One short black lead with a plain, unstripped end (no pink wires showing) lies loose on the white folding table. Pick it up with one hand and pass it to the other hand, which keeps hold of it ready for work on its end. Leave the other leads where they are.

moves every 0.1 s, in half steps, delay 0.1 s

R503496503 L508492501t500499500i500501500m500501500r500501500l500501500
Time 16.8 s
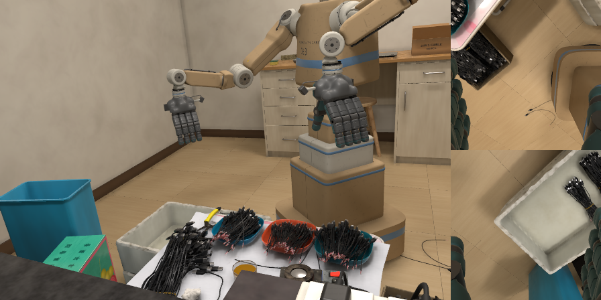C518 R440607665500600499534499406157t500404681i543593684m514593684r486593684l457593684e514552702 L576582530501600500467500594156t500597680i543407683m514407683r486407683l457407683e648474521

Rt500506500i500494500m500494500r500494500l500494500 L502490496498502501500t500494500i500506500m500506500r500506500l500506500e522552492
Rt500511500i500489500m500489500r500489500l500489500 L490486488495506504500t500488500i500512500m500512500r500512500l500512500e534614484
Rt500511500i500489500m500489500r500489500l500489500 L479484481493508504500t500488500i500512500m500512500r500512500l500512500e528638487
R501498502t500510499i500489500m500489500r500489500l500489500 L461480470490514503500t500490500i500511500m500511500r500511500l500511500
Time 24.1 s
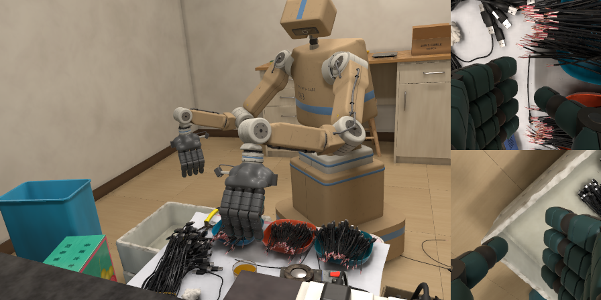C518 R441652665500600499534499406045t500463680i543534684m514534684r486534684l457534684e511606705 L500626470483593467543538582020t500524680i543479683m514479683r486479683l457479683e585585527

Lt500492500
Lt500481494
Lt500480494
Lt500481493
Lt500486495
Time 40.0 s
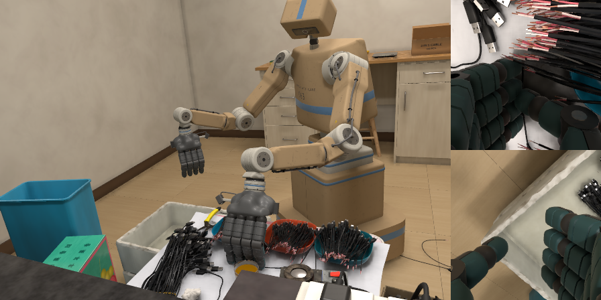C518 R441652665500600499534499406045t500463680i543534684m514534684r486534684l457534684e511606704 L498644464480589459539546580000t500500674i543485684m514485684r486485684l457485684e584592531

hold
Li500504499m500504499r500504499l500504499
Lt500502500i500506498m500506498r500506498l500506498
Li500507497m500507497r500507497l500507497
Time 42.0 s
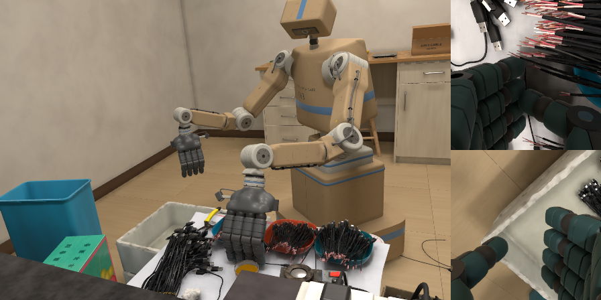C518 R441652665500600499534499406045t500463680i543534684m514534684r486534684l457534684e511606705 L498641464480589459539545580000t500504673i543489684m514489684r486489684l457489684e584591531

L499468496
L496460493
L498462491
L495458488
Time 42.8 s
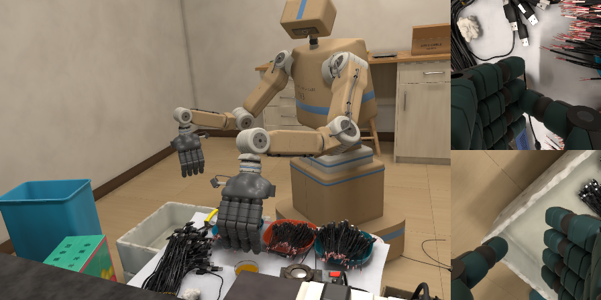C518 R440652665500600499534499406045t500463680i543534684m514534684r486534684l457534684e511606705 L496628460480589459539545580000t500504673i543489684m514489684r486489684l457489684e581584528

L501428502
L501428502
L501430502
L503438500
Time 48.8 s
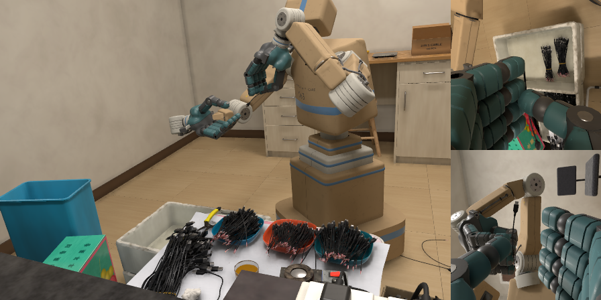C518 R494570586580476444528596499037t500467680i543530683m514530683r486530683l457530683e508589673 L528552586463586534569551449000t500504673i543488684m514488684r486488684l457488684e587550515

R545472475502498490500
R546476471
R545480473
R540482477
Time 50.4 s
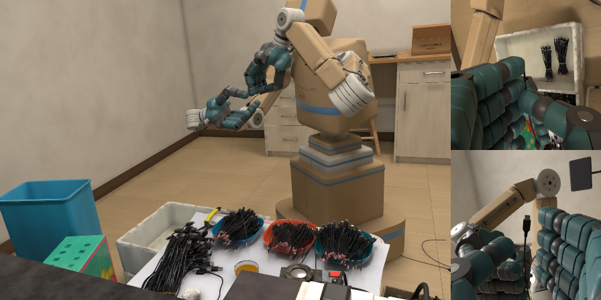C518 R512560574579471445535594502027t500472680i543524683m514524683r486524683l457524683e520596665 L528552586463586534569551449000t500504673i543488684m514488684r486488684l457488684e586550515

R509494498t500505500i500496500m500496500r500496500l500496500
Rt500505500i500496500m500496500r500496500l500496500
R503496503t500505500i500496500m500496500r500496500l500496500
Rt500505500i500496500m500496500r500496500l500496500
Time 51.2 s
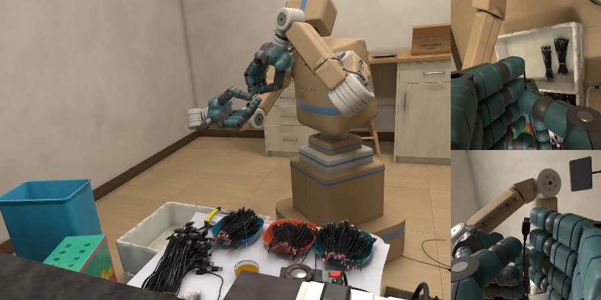C518 R513560573579471445535593502007t500482680i543515683m514515683r486515683l457515683e521597664 L528552586463586535569551449000t500504673i543488684m514488684r486488684l457488684e586551515

Rt500499500i500499500m500496500r500496500l500496500
Rt500499500i500501500m500495500r500495500l500495500
Rt500501499i500501500m500501500r500498500l500498500
Rt500511496i500498499m500498499r500497499l500497499
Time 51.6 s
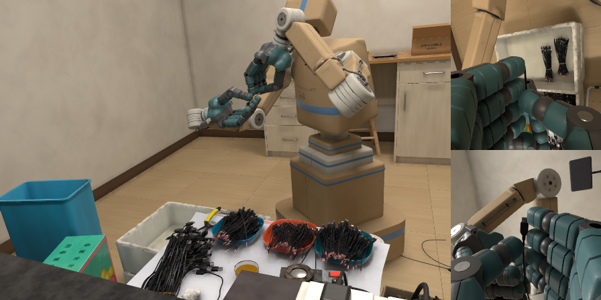C518 R513560573579471445536593502003t500482681i543511683m514511683r486511683l457511683e521597664 L528552586463586534569551449000t500504673i543488684m514488684r486488684l457488684e586551515

Rt500520491i500495497m500495497r500494497l500494497
Rt500525488i500491496m500491496r500491496l500491496 L503498503
L504500502
Rl500491496 L504500502
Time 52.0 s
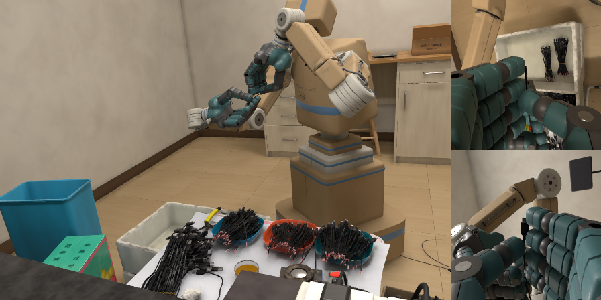C518 R513559573579471445536593502000t500486679i543511683m514511683r486510683l457511683e521597664 L528552586463586534569551449000t500505674i543488684m514488684r486488684l457488684e586551515

Ri500491496m500491496 L504500502
L503500503
Rr500491496
hold
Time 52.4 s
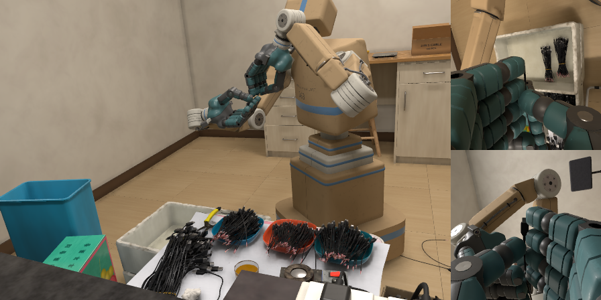C518 R513560573579471445535593502000t500486679i543511683m514511683r486510683l457511683e521597664 L528553586462586535569551449000t500504674i543488684m514488684r486488684l457488684e588551515

hold
Lt500517507i500493500m500493500r500493500l500493500
Lt500523507i500488500m500488500r500488500l500488500
Lt500526506i500486500m500486500r500486500l500486500
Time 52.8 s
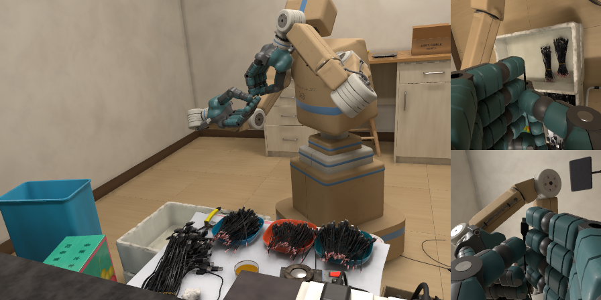C518 R513560573579471445535593502000t500486679i543511683m514511683r486510683l457511683e521597664 L528553586463586535569551449000t500506674i543487684m514487684r486487684l457487684e588551515

Lt500525503i500485500m500485500r500485500l500485500
Lt500523501i500483500m500483500r500483500l500483500
Lt500518501i500484500m500484500r500484500l500484500
Lt500512500
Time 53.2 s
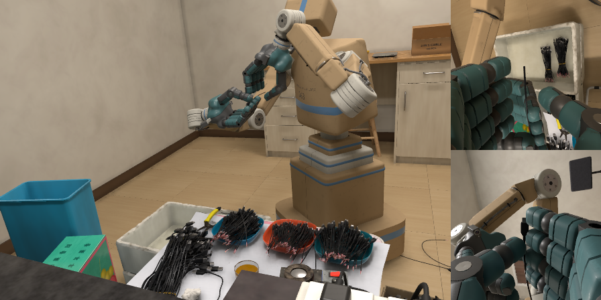C518 R513560573579471445535593502000t500486679i543511683m514511683r486510683l457511683e521597664 L528553586463586535569551449038t500533680i543469684m514469684r486469684l457469684e588551515

Rt500521490
hold
hold
hold
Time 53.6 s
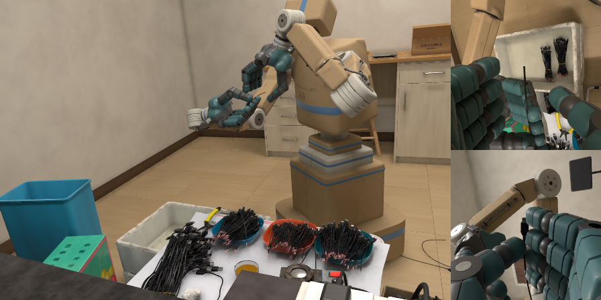C518 R513560573579471445535593502000t500486679i543511683m514511683r486510683l457511683e521597664 L528553586463586535569551449060t500544681i543458684m514458684r486458684l457458684e588551515

hold
hold
hold
hold
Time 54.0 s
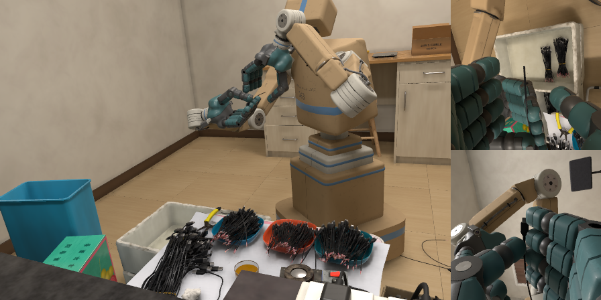C518 R513560573579471445535593502000t500486679i543511683m514511683r486510683l457511683e521597664 L528553586463586535569551449060t500545681i543458684m514458684r486458684l457458684e588551515

hold
L504488499
L510476494500498500500
L515466487500494500500
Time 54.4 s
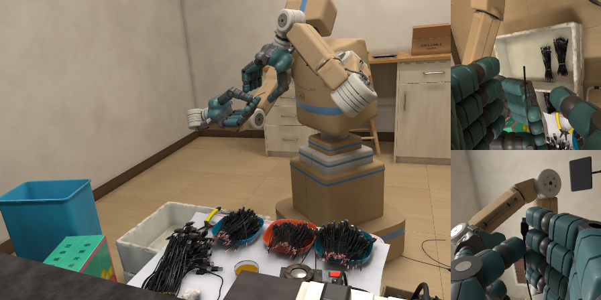C518 R513560573579471445535593502000t500486679i543511683m514511683r486510683l457511683e521597664 L528552586463586534569551449061t500545681i543458684m514458684r486458684l457458684e590548514

L516464484502492499500
L512468477502488499500
L510472468502484499500
L511470460502478496500
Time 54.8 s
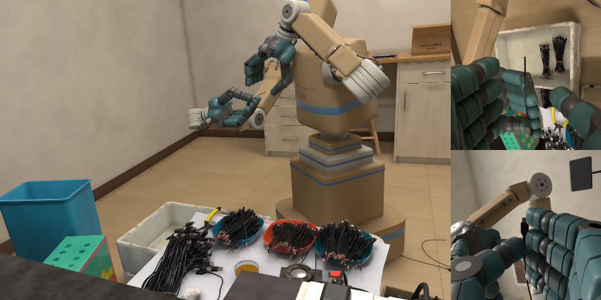C518 R513560573579471445535593502000t500486679i543511683m514511683r486510683l457511683e521597664 L531545581461586532574550455061t500545681i543458684m514458684r486458684l457458684e602537512

Rt500520491r500490495l500490496 L512464448503470495500
L512462443503466495500
L514462439503464495500
L514462439503464495500
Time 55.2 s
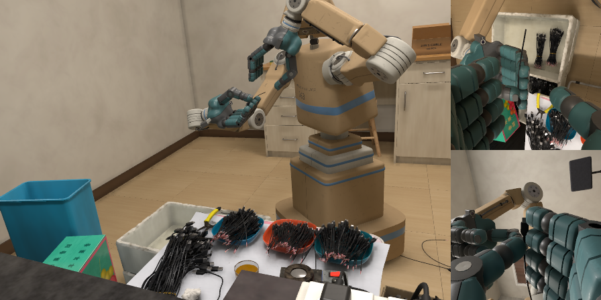C518 R513560573579471445535593502000t500486679i543510683m514510683r486510683l457510683e521597664 L533539571458587526583548471061t500545681i543458684m514458684r486458684l457458684e615527512

L514462439502464496500
L514462439502466496500
L514464442502468496500e509488505
L511472451502472496500e478520487
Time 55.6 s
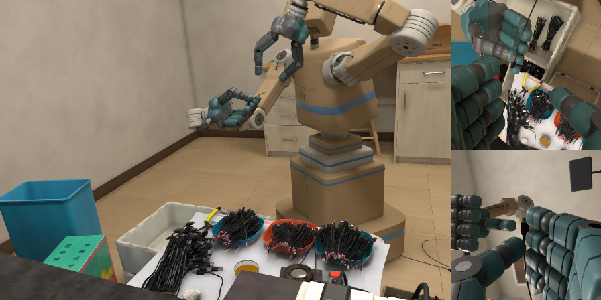C518 R514559573579471445535593501000t500486679i543510683m514510683r486510683l457510683e521597664 L535531557456588517589545496061t500545681i543458684m514458684r486458684l457458684e632511519

L507480465502480496500e472530485
L509486482500488497500e477524488
L506494495
hold
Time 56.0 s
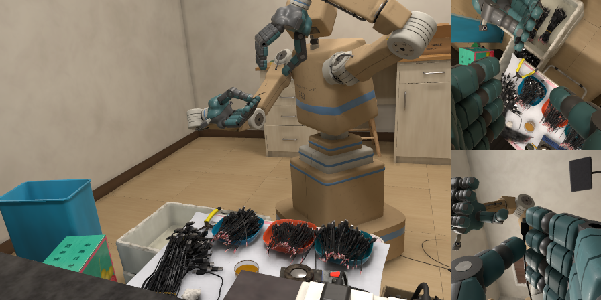C518 R513560573579471445535594502000t500486679i543510683m514510683r486510683l457510683e521597664 L536526548456589512590543511061t500545681i543458684m514458684r486458684l457458684e629514517

hold
hold
L505498503
hold
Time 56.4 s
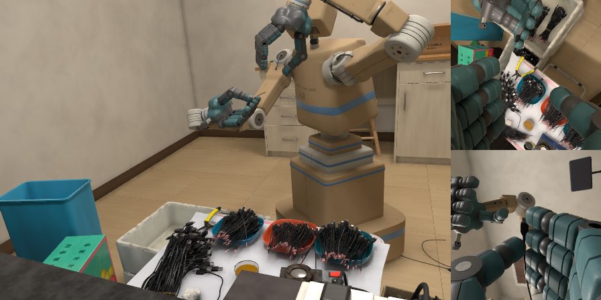C518 R513560573579471445535593502000t500486679i543510683m514510683r486510683l457510683e521597664 L536526548456589511590543511061t500545681i543458684m514458684r486458684l457458684e627516516

hold
hold
hold
hold
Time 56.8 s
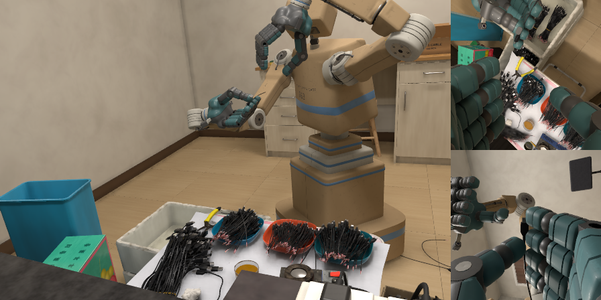C518 R513560573579471445535593502000t500486679i543510683m514510683r486510683l457510683e521597664 L536527548456589511590543511061t500545681i543458684m514458684r486458684l457458684e627515517

hold
hold
hold
hold
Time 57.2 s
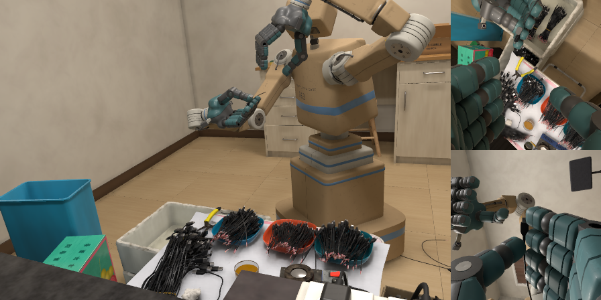C518 R513560573579471445535593502000t500486679i543510683m514510683r486510683l457510683e521597664 L536527548456589511590543511061t500545681i543458684m514458684r486458684l457458684e627515517

hold
hold
Rt500519492r500489495
hold
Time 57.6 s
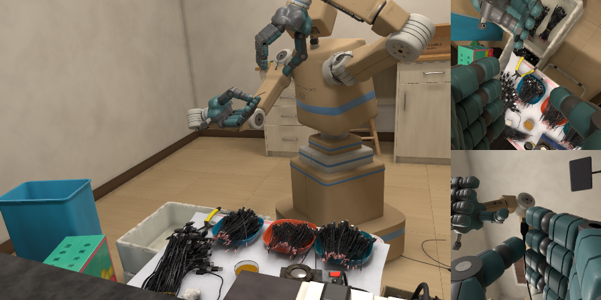C518 R513560573579471445535593502000t500486679i543510683m514510683r486510683l457510683e521597664 L536527548456589511590543511061t500545681i543458684m514458684r486458684l457458684e627515517

hold
hold
hold
hold
hold
hold
hold
hold
hold
hold
hold
hold
hold
hold
hold
hold
hold
hold
hold
Rr500488494l500490495
hold
hold
hold
hold
hold
hold
L503496503
hold
hold
hold
hold
hold
hold
hold
hold
hold
hold
hold
hold
hold
hold
hold
hold
hold
hold
hold
hold
hold
hold
hold
hold
hold
hold
hold
hold
hold
hold
hold
Rt500519492r500487494
hold
hold
hold
hold
hold
hold
hold
hold
hold
hold
hold
hold
hold
hold
hold
hold
hold
hold
hold
hold
hold
hold
hold
hold
hold
hold
hold
hold
hold
Ri500492497m500492497r500486493
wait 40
Rt500518492i500493497r500485492
done
